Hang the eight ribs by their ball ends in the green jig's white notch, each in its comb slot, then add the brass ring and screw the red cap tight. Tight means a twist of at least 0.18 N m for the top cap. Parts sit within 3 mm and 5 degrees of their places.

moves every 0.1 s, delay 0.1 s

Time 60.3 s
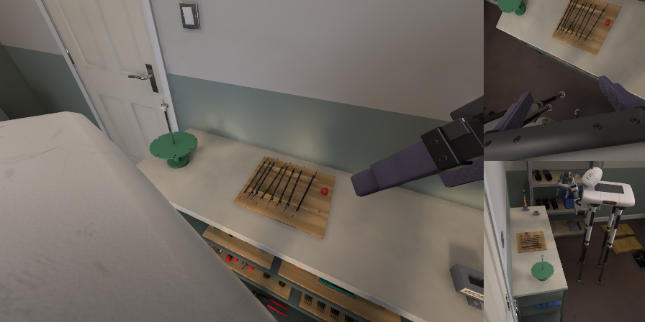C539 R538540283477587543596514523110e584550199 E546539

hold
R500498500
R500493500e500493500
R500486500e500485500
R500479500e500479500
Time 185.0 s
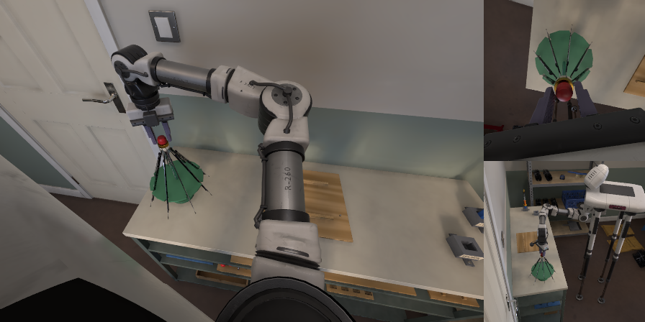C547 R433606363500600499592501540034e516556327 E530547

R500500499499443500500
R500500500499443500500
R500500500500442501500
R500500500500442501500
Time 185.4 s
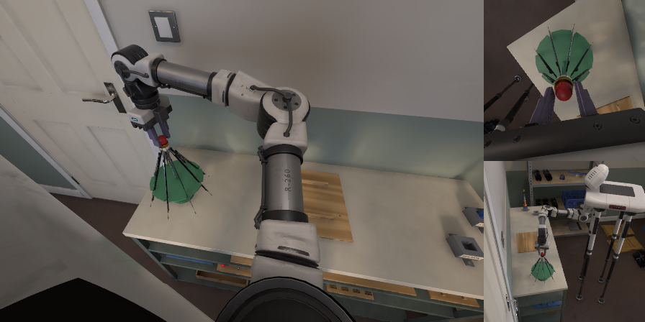C547 R433606363500600499531501595034e516559328 E530547

R500500500500442500500
R499500500500443500500
R499501500500443500500
R500500500500442500500
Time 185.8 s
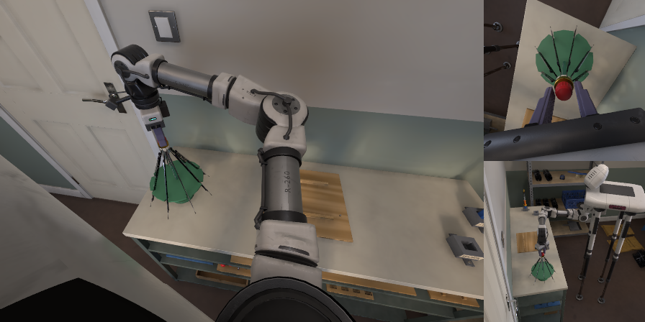C547 R433606363500600499449501586034e516562329 E530547

R500500500500442500500
R500500500500442500500
R500500500500442500500e498509502
R500500500499443500500e499499500
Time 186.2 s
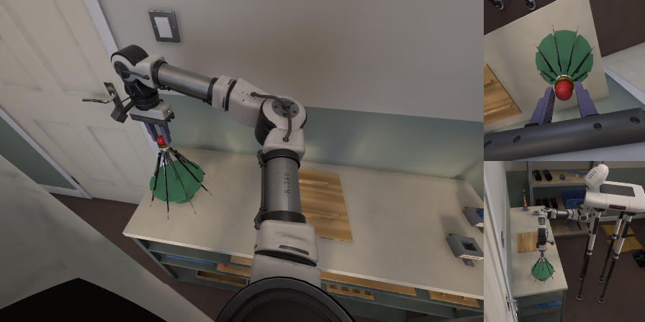C547 R433606363500600499402500519034e516564329 E530547

R500500499499443500500
R500499500500442500500
R500501500500446500500
R500501500500466500500
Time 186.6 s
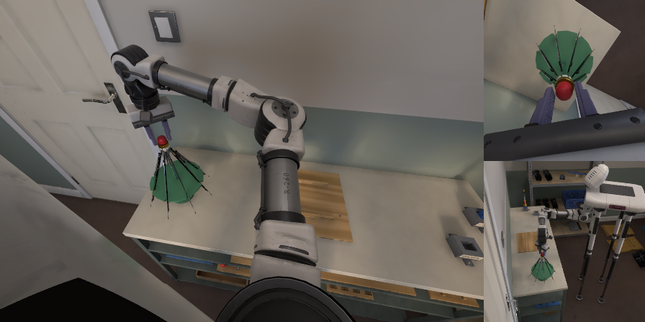C547 R433606363500600499421500439034e516565329 E530547

R500500500500487500500
hold
hold
R500500500500501500466
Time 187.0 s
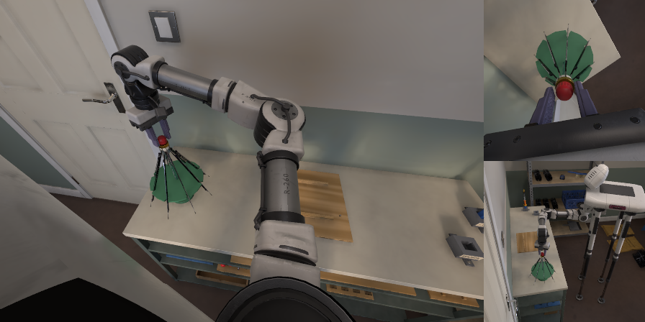C547 R433606363500600499443500418034e515566329 E530547

hold
hold
hold
R500500500500503500500
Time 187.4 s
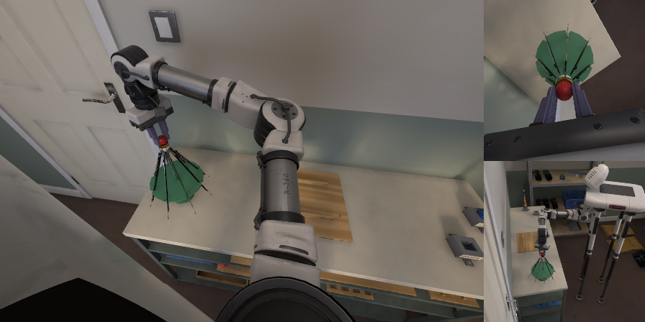C547 R433606363500600499443500418025e516565329 E530547

R500499500500523500500
R500499500500544500500
R500499499500555500500
R500499499500557500500
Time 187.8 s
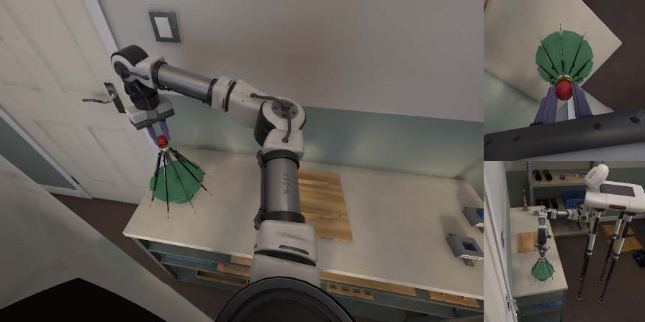C547 R433606363500600499419500441024e516565329 E530547

R500499499500557500500
R500499499500557500500
R500499499500557500500
R500499499500557500500
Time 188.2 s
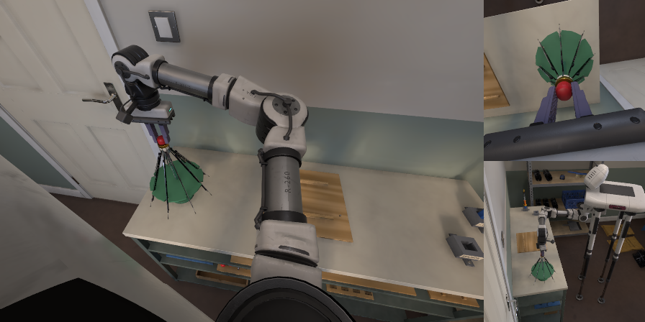C547 R433606363500600499402500520024e516562328 E530547

R499499499500557499500
R499499500500557499500
R499499500500557500500e499488497
R499499500500557500500
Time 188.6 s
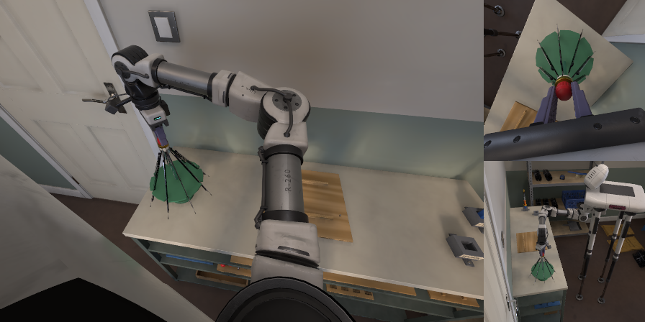C547 R433606363500600499449501586024e516559328 E530547

R499499500500557499500
R499499500500557499500
R499499500500557500500
R499499500500558500500
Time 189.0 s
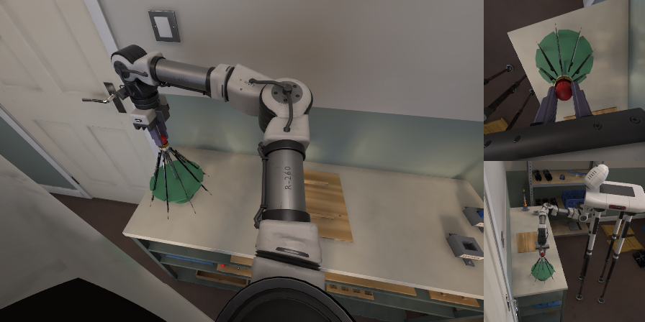C547 R433606363500600499530501595024e516554327 E530547

R499499500500558500500
R499499501500557500500
R499499501500557500500e499495499
R500499501501557499500e500500500
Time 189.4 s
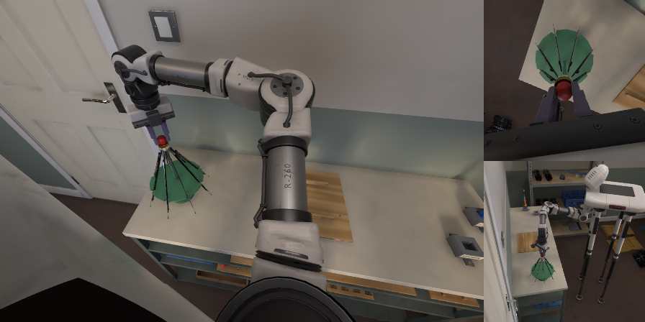C547 R433606363500600499591501541024e516550325 E530547

R500499501501557499500
R500499501500557499500e499498499
R500499501500557499500e499502501
R500499501500557499500
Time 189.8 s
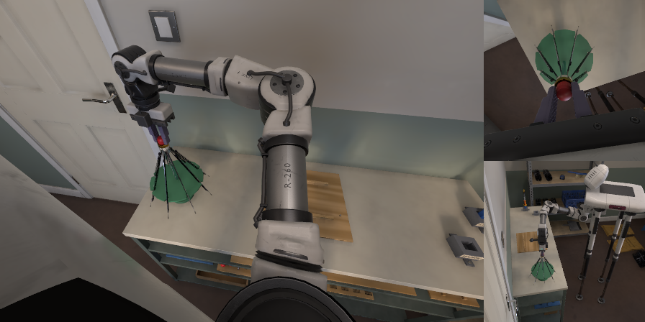C547 R433606363499600499592500460024e516549325 E530547

R500499501500557499500e499502501
R500499501500558499500
R501499500500558499500e499495498
R501499500500553499510
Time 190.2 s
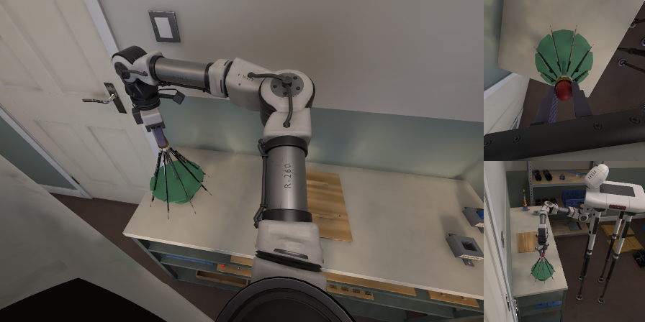C547 R433606363499600499532499405024e516550325 E530547

R501499500500534499500
hold
hold
R500500500
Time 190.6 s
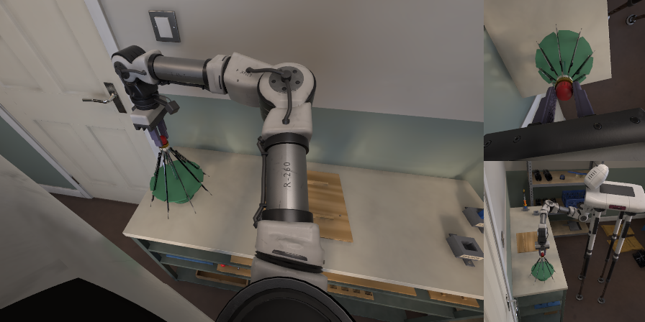C547 R433606363500600499481499402034e516547324 E530547

hold
R500501500500496500500
R500500500500477500500
R500500500500456500500
